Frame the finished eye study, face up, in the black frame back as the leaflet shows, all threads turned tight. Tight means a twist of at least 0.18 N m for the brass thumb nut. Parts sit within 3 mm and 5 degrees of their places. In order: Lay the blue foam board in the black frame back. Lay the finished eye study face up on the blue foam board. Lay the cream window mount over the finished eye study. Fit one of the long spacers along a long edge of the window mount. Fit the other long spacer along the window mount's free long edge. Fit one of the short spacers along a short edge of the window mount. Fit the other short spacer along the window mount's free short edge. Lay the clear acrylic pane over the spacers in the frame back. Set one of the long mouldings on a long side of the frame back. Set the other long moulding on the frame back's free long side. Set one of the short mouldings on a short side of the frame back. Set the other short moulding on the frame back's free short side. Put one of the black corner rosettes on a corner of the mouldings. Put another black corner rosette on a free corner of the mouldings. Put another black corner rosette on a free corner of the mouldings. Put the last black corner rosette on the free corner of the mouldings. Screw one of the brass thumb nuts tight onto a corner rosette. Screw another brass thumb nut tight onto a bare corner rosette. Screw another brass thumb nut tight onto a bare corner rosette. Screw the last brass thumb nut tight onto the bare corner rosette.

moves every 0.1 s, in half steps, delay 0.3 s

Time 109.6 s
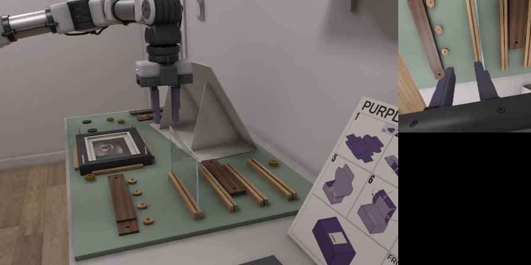C518 R479563463497600500595503531030e425507534

hold
hold
R510510504
R521522508
R531538511
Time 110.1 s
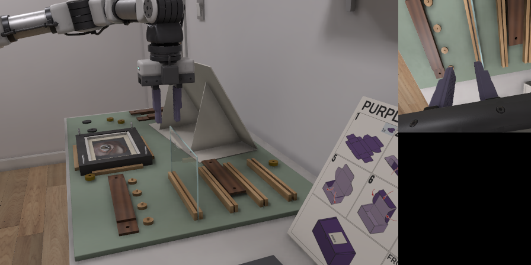C518 R480563463497600500596503530030e426507533

R534544514
R525546510
R511544504
R504538501
R502530500
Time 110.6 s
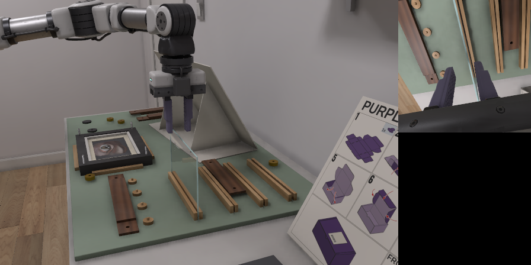C518 R486571465497600500595503530030e427510531

R500518500
hold
hold
R500500500500498500470
hold
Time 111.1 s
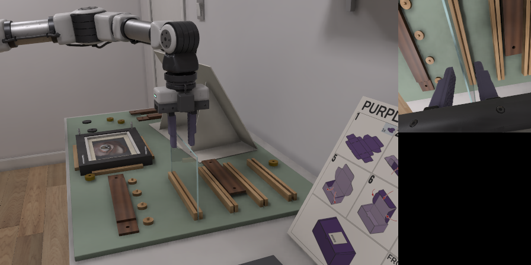C518 R487578465497600500595503530030e427515531

hold
hold
hold
hold
hold
hold
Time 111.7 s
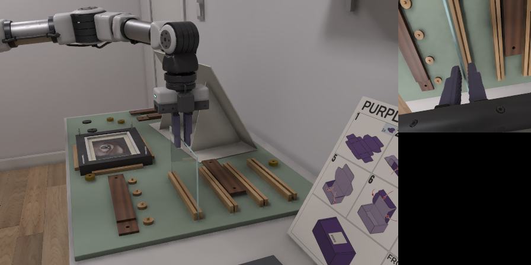C518 R487578465497600500595503530004e427515531

R500486500
R500472500
R497456504
R490448510500502502500
R477452527499504504500
R464462545499504508500
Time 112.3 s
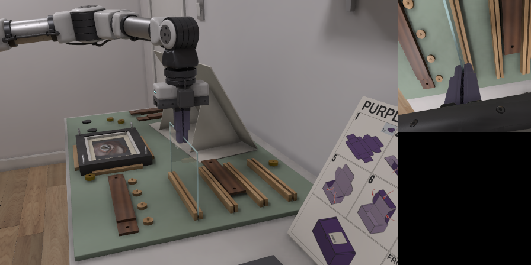C518 R487575465497600500595503530001e427513531

R451474563498506512500
R439482575500508514500
R431490582499508516500
R429492585499508516500
R430494588497508516500
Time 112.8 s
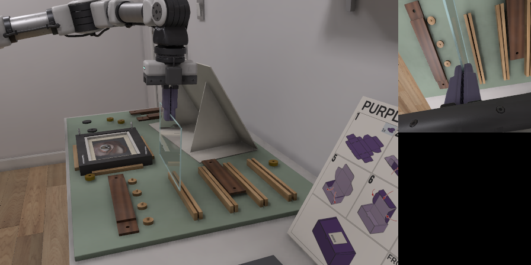C518 R478565476491600499596509526001e424508541

R432494590497508516500e450514581
R432498590497508518500e446514576
R434500590497510518500e444492568
R436502592497510516500e441474561
R438502593497508516500e437474558
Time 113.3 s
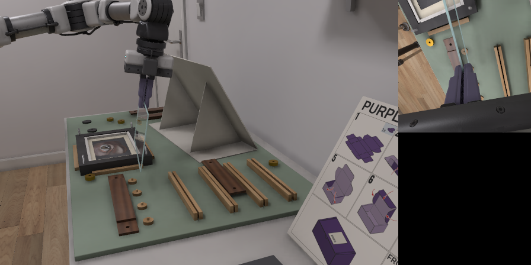C518 R460563498479598498596521519001e413509562

R438502593497508516500e434470554
R438504593497508516500e435474548
R440502589497508516500e436468540
R446502580495506515500e442466531
R461500560498504512500
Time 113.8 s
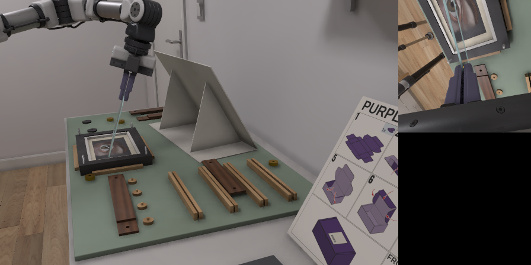C518 R444563521465594497593535511001e397504578

R475502538499504506500
R489500516
hold
hold
R500500500
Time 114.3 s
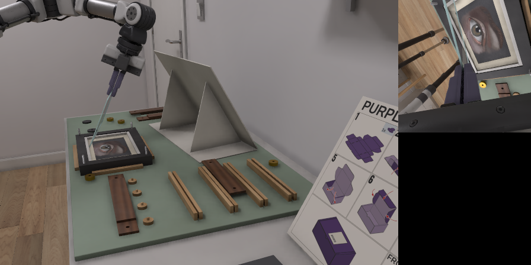C518 R433564537457590497590544506001e384499585

R500502500
R500510500500500502500
R500522500
R500534500
R500540500
R500538500
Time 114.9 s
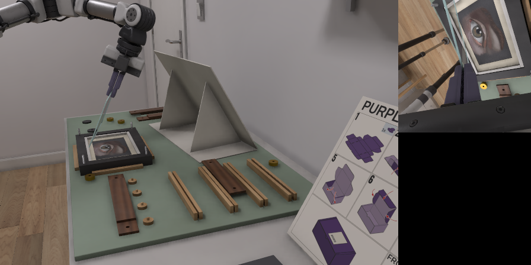C518 R433565537456590497590544505001e384499586

R498530500
R492516501500494500500
R486504502500486500500
R477500504500476500500
R471498505500472500500
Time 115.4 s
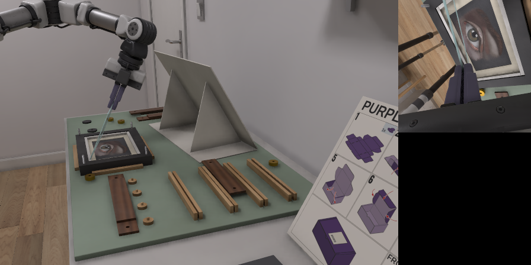C518 R433574537456590497589544505001e385504586

R473498505500474500500
R479498503500480502500
R486500500500488502500
R490502498
hold
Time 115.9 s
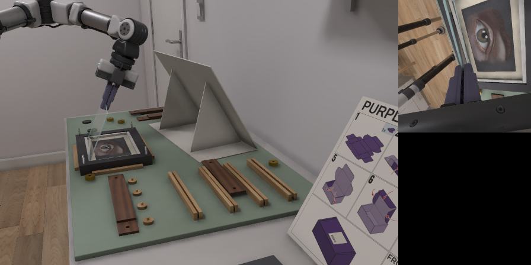C518 R427574538458590488587544524001e377504590

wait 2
R500502500500500500540
R500502500500500500540
R498502500500500500540
R498500500500500502540
R500500500500500502536
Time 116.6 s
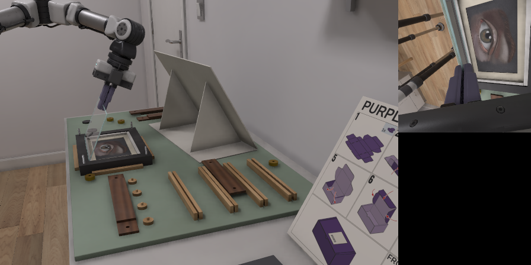C518 R425574537458590487586544527001e375503591

R500500500500500500500
R500500500
hold
hold
hold
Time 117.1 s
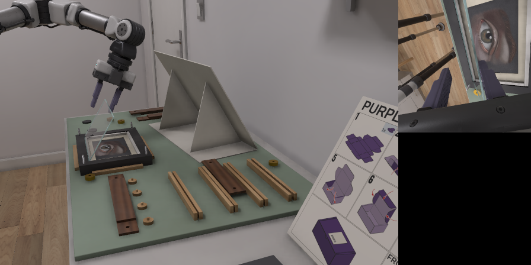C518 R425575537458590486586544527042e375504591

hold
hold
R506504503
R513512504500500498500
R523522508
R531530509501500496500
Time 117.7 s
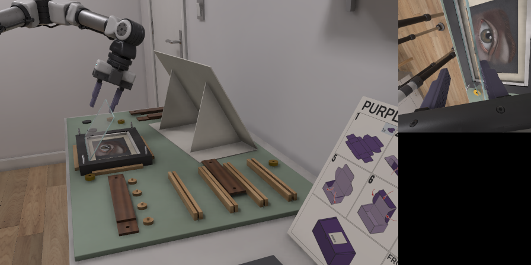C518 R425574537458590486586544527046e375504591

R533536510501500494500
R533538510503500494500
R529540509503500494500
R525540506501500494500
R519540505501500494500
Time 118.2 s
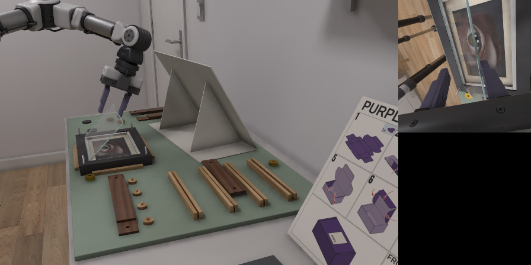C518 R431580539460591487587542527046e378507590

R515538505
R513538504503500496500
R510536504501500496500
R508532503501500496500
R506528503501500496500
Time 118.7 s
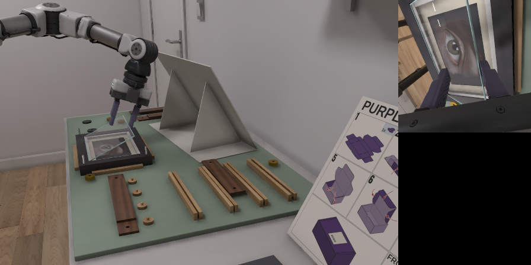C518 R437590541464592488588538528046e382512589

R506520501
R508508501
R510502504
R511500504
hold
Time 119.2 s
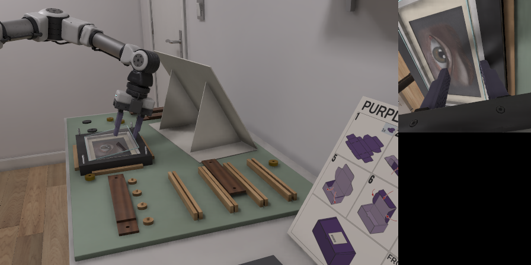C518 R439598542467594489589535528046e383516589

R504500501
hold
hold
hold
R500482500
R501468494500500500514
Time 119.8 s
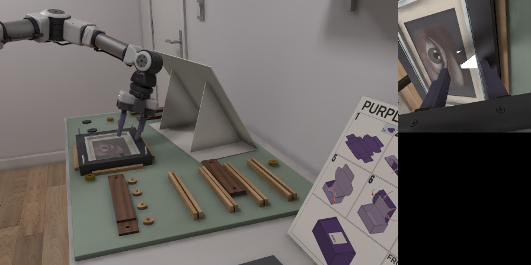C518 R441599542467594489589535528046e385517588

R502462478503500496500
R503470456503500492500
R505486426504502489500
R506500404504502487500
R509510388505502485500
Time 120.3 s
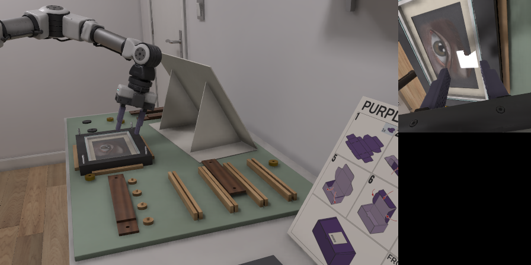C518 R441593540468594490590533528046e384514588

R510514384503500484500
R508516384503500482500
R508516384505502483500
R508514384505502483500
R508514384505502485500
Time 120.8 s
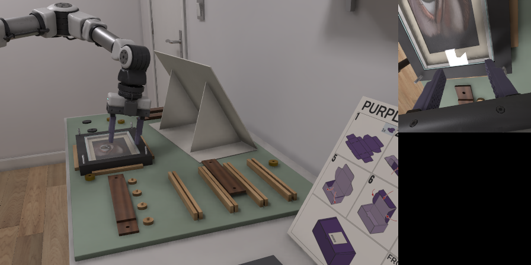C518 R443594514480598494594521528060e394512581

R507514388505502485500
R506512395505502485500
R506510420502500488500
R504506450501500492500
R502502478
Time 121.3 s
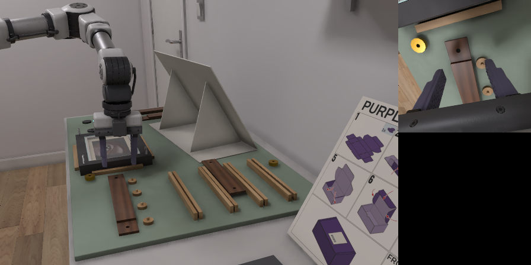C518 R445598484495600499596505527060e411513565

R501500492
hold
hold
R500514500
R500528500498500498500
R498538500
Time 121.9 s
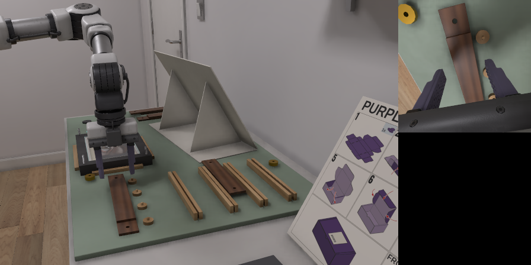C518 R446599475499600501596500527060e417513555

R498536500
R500530500
R500522500
R500514500
hold
